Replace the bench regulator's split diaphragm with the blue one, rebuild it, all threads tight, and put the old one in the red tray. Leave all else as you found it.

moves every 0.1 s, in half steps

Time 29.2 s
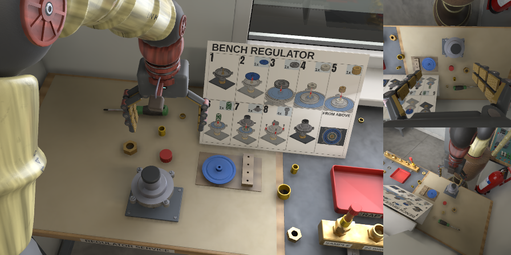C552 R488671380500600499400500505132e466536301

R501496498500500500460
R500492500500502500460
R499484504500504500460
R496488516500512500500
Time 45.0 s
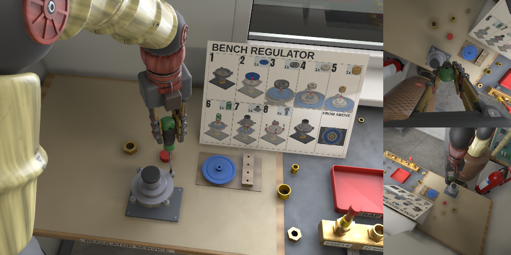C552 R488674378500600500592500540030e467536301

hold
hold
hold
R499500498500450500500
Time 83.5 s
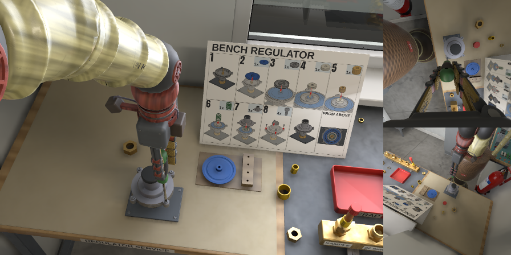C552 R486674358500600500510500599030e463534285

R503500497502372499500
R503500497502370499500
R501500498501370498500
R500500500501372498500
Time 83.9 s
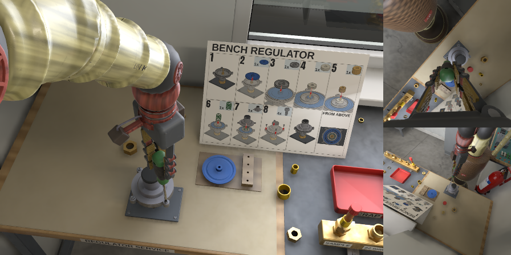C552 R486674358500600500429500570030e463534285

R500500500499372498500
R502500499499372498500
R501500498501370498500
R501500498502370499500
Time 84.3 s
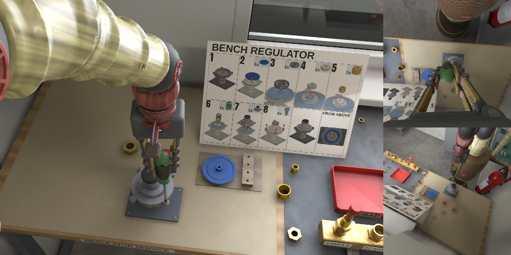C552 R486674358500600500401500488030e463534285

R501500498501372498500
R500500500501372498500
R499500498501372498500
R499500498501372498500
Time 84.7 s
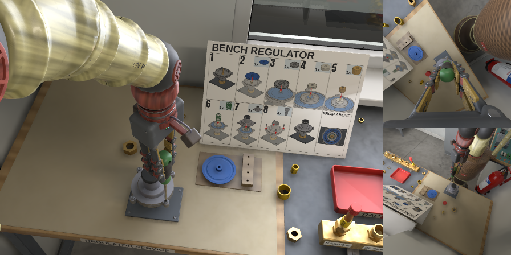C552 R486674358500600500446500416030e463534285

R501500498502372499500
R501500498502370499500
R501500498502370499500
R499500498501380498500
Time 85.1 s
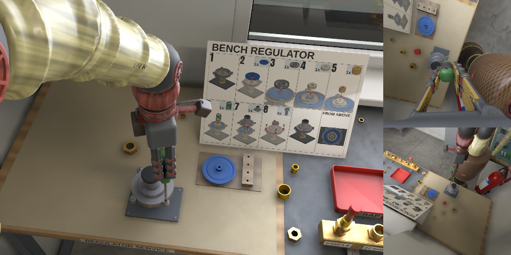C552 R486674358500600500532500405030e463534285

R499496498501422498500
R499492498502474499500
R501492498502542499500
R501492498502594501500
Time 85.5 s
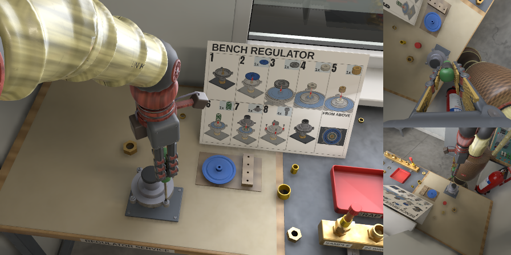C552 R486674358501600500533500406030e462534284

R501496498501620502500
R502496499501624502500
R502498499500624500500
R502496499500626500500
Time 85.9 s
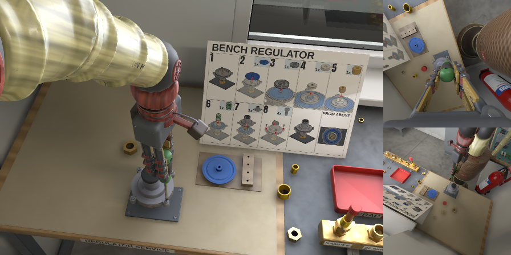C552 R486673358501600500449501414030e462534284

R501496498501626502500
R501496498501626502500
R501498498501626502500
R501498498501626502500
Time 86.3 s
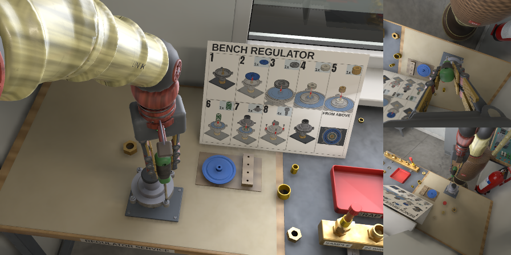C552 R486673358500600500401500486030e462534284

R501498498501626502500
R501496498501626502500
R501496498500626500500
R501496498500626500500
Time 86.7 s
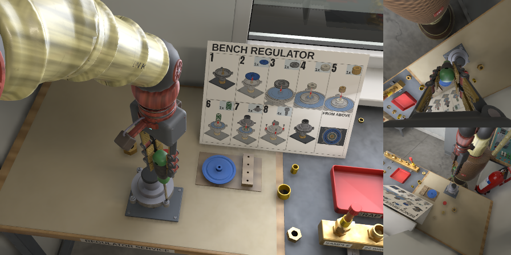C552 R486673358501600500427500569030e463534284

R499498496501626502500
R499498496501626502500
R501500496501626502500
R501500498501624502500
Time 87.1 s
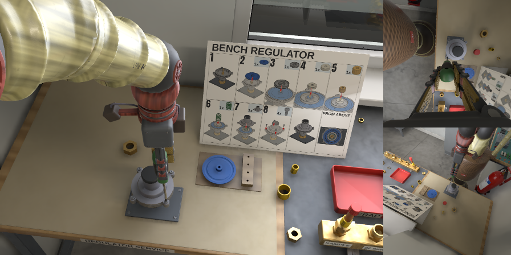C552 R486674358500600500508500600030e463534284

R499502498501626502500
R499502498500626500500
R499502498500626500500
R499502498500618500500
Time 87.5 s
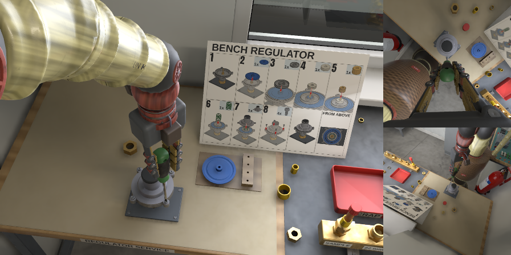C552 R486674358500600500582500557030e463534285

R501502498500576500500
R501502498502530499500
hold
hold
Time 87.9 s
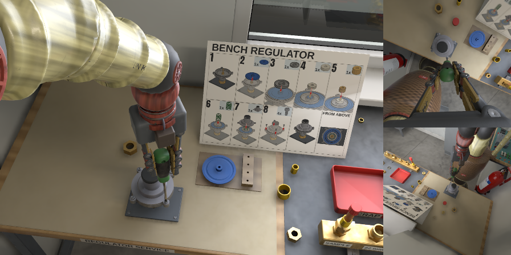C552 R486674358500600500593500536030e463534285

R501500498500450500500
R501500498499400498500
R501500498501374498500
R501500498501372498500
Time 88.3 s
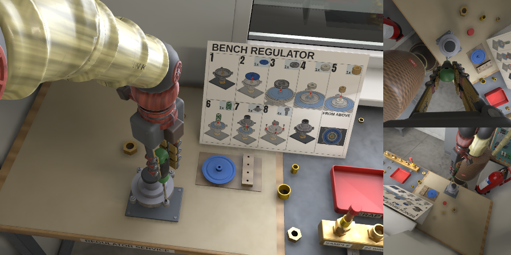C552 R486674358500600500552500586030e463534284

R501500498502372499500
R502500499499372498500
R502500499499372498500
R502500499499370498500
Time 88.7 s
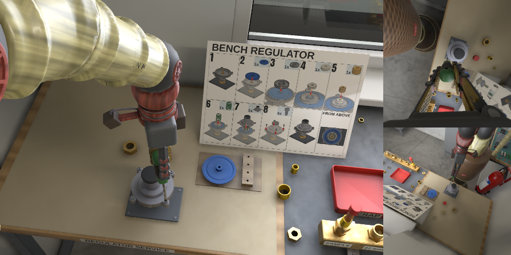C552 R486674358500600500466500594030e463534285

R501500498502370499500
R501500498502372499500
R501500498501372498500
R500500500501372498500
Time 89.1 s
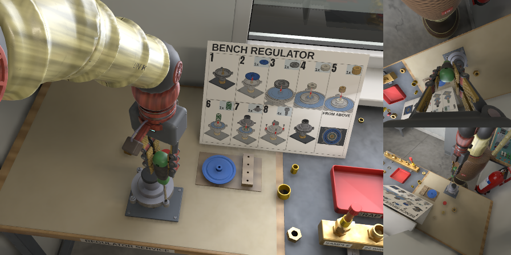C552 R486674358500600500405500533030e463534285

R500500500499372498500
R502500499499372498500
R501500498502370499500
R501500498502370499500
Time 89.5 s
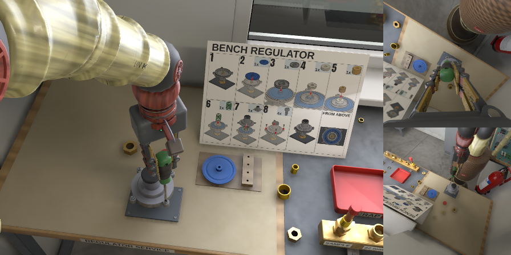C552 R486674358500600500415500447030e463534285

R499500498501372498500
R499500498501372498500
R499500498501372498500
R501500498502372499500
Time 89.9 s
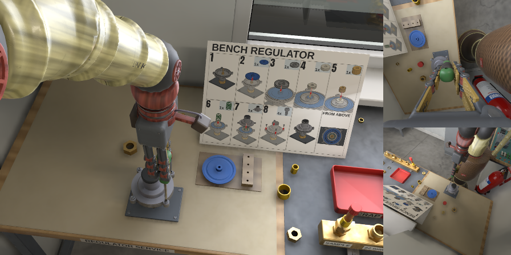C552 R486674358500600500488500401030e463534285

R501500498502372499500
R501500498502380499500
R499496498501420498500
R499492498501474498500
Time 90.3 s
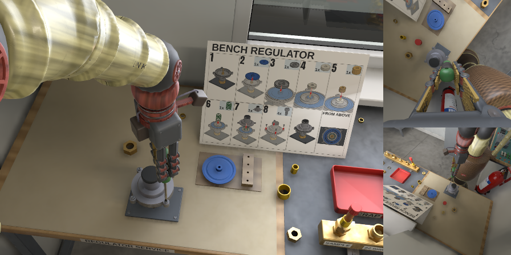C552 R486674358500600500552499415030e463534285

R499492498502542499500
R501492498502592501500
R501496498501618502500
R502496499501626502500
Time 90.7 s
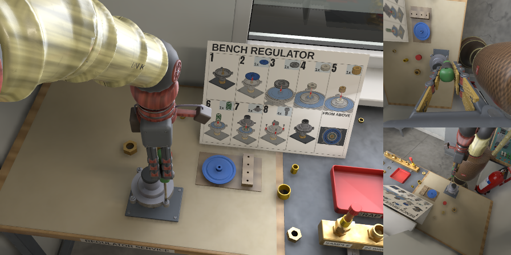C552 R486673358500600500491500400030e462534284

R502496499500626500500
R501496498500626500500
R501498498501626502500
R501498498501626502500
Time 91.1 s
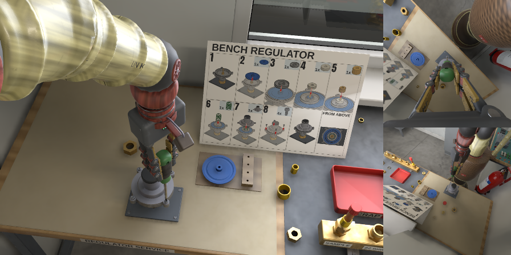C552 R486673358500600500417501445030e462534284

R501496498501626502500
R501496498501626502500
R501496498501626502500
R501498498501626502500
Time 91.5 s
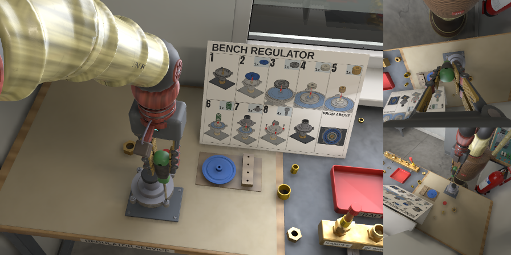C552 R486673358500600500405500530030e462534284

R501496498500626500500
R501498498500626500500
R501496498501624502500
R499498498501624502500
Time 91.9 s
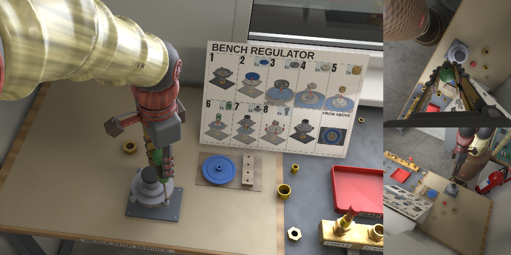C552 R486673358500600500463500593030e463534284

R499498496501626502500
R499502496501626502500
R501502496501626502500
R501502498500626500500
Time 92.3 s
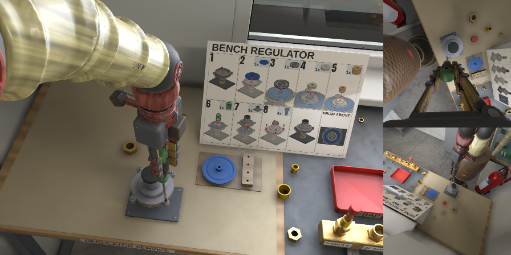C552 R486674358500600500549500587030e463534284

R501502498500626500500
R499502498500618500500
R501502498500576500500
R501500498500530500500
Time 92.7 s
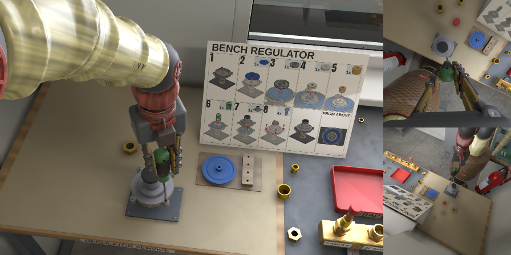C552 R486674358500600500593500538030e463534285

R501500498
hold
R499500498502492499500
R501500498502450499500
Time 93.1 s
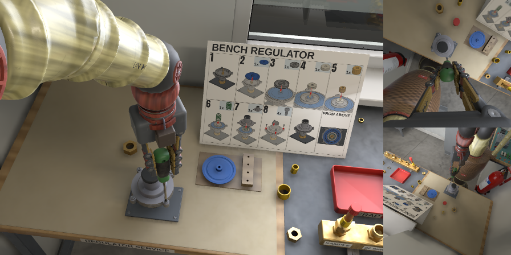C552 R486674358500600500591500541030e463534285

R501500498501404498500
R501500498499378498500
R501500498499372498500
R501500498500372500500
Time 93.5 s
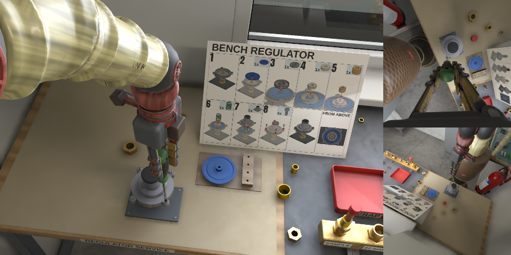C552 R486674358500600500531500595030e463534285

R503500497502372499500
R501500498501372498500
R502500499501372498500
R502500499499372498500
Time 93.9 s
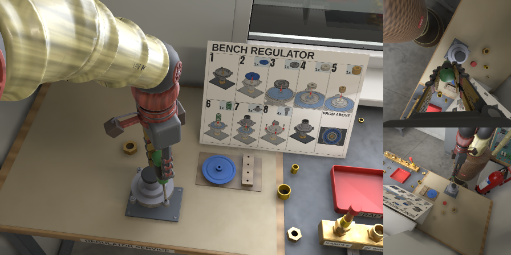C552 R486674358500600500446500584030e463534284

R502500499499372498500
R502500499501372498500
R501500498501372498500
R501500498501372498500
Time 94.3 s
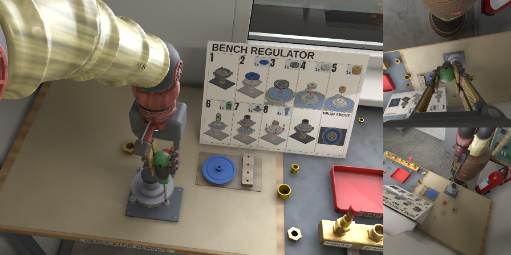C552 R486674358500600500401500511030e463534285

R500500500501370498500
R500500500501370498500
R500500500501372498500
R501500498502372499500
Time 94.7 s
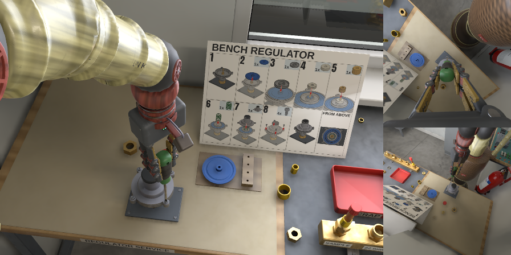C552 R486674358500600500429500429030e463534285

R501500498502372499500
R499500498502372499500
R499500498501372498500
R499500498501372498500
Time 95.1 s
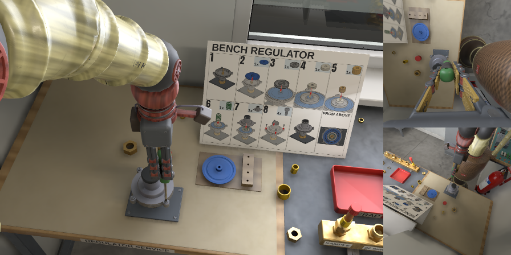C552 R486674358500600500510500401030e463534285

R501500498502380499500
R501496498502420499500
R501492498502474499500
R499492498502542499500
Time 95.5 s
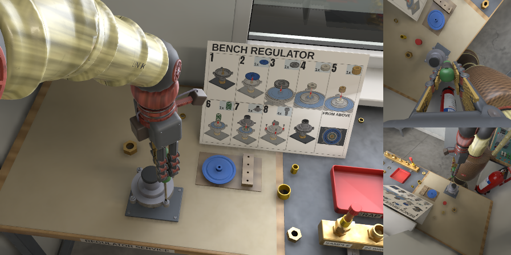C552 R486673358500600500549500413030e463534284

R499492498502594499500
R501496498501620502500
R502496499501626502500
R502496499501626502500
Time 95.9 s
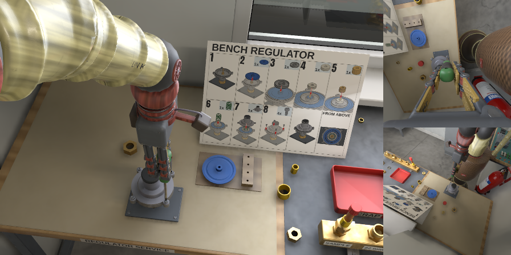C552 R486673358500600500468500405030e462534284

R502496499500624500500
R501496498501624502500
R501498498501626502500
R501498498501626502500
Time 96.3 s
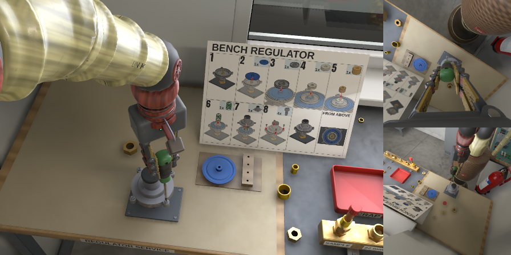C552 R486673358500600500406500465030e462534284

R501498498499626502500
R501496498501626502500
R501496498500626500500
R501496496500626500500
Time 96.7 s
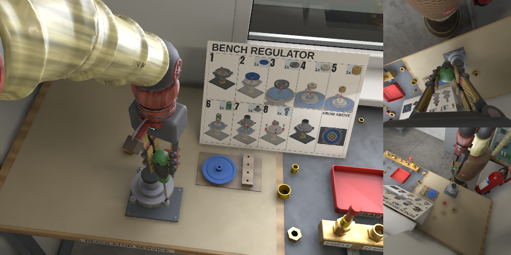C552 R486673358501600500414500550030e462533284

R501498496501626502500
R501498498501626502500
R501498498501626502500
R499498498500626500500
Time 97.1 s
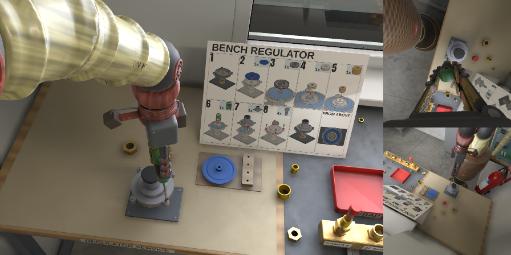C552 R486673358500600500485500599030e463534284

R499500496500626500500
R499502496501626502500
R501502498501626502500
R501502498500626500500
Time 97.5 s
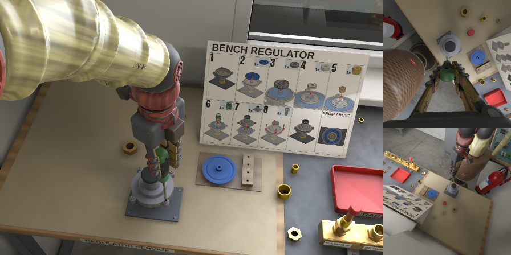C552 R486674358500600500568500574030e463534284

R499502498500618500500
R499502498500576500500
R501500498500530500500
hold
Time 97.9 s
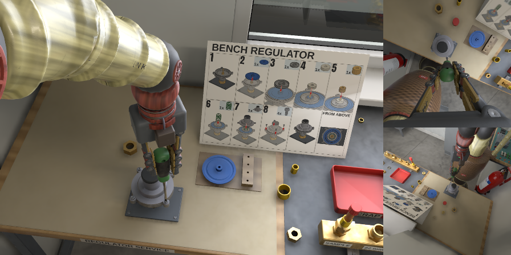C552 R486674358500600500593500536030e463534285

hold
R501500498501450498500
R501500498501400498500
R501500498499374498500
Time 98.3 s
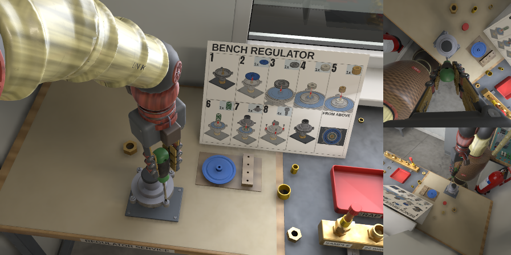C552 R486674358500600500569500572030e463534284

R501500498499372498500
R501500498499372498500
R501500498499372498500
R504500499499370498500
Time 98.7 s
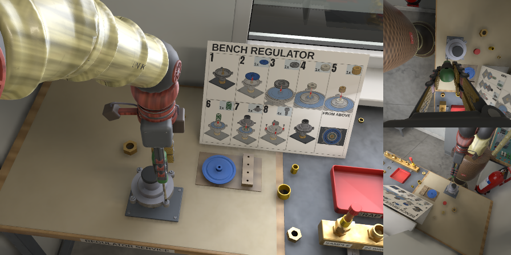C552 R486674358500600500488500599030e463534284

R504500499500370500500
R502500499499372498500
R501500498501372498500
R501500498501372498500
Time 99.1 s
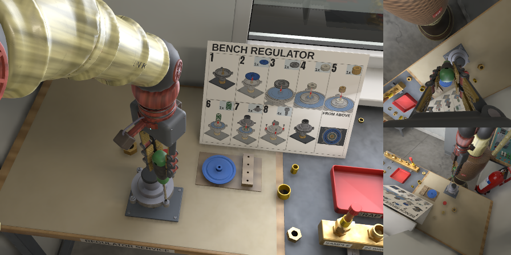C552 R486674358500600500415500553030e463534285

R501500498501372498500
R500500500501370498500
R502500499501370498500
R502500499499372498500
